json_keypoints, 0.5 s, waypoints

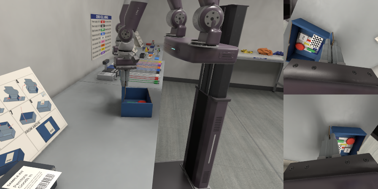R 386 -182 202, -1 3 -100, -99 -15 1, 2. L 394 133 197, 0 -1 -100, 98 20 0, 6. Base. Camera 488 993 478, -19 -91 -36, -98 18 6
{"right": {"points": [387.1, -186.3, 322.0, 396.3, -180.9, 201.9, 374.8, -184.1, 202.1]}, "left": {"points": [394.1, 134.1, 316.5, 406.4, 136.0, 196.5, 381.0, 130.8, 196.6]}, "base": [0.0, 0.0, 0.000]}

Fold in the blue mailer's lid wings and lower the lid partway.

{"right": {"points": [412.2, -163.0, 319.7, 420.6, -163.8, 199.6, 401.2, -159.0, 199.8]}, "left": {"points": [403.3, 147.1, 315.1, 411.2, 152.0, 195.1, 393.9, 141.9, 195.2]}, "base": [-0.2, 0.0, 0.000]}
